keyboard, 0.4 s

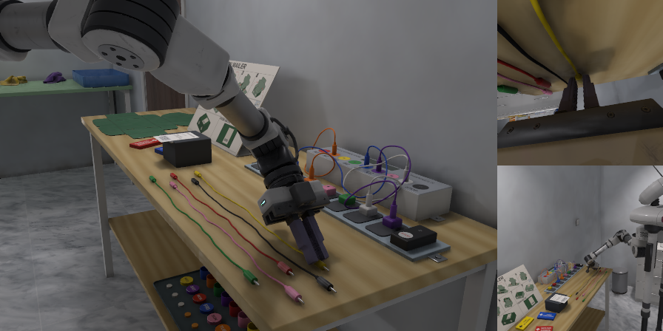R 110 350 637, 34 71 -62, 87 1 49, 11. Base. Camera 368, 0 30 96, 100 0 0

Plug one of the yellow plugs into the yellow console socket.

> r9 x11
